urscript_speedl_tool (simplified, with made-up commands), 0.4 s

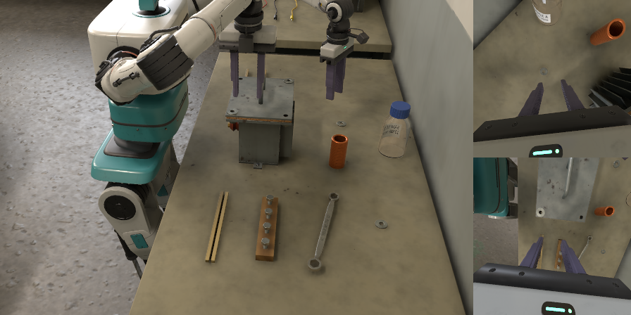R 25 610 1114, 0 100 0, 99 0 -15, 47. L 303 773 1406, 4 100 -4, -60 -1 -80, 47. Base. Camera 1784, 0 59 81, 100 0 0

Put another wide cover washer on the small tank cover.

right: speedl(in_tool([0.000, 0.000, 0.000, 0.00, 0.00, 0.00]), a=5)
right: rq_move(162)
left: speedl(in_tool([0.042, -0.065, 0.164, 0.00, -0.14, 0.09]), a=5)
left: rq_move(162)
set_base([0.000, 0.000, 0.000])
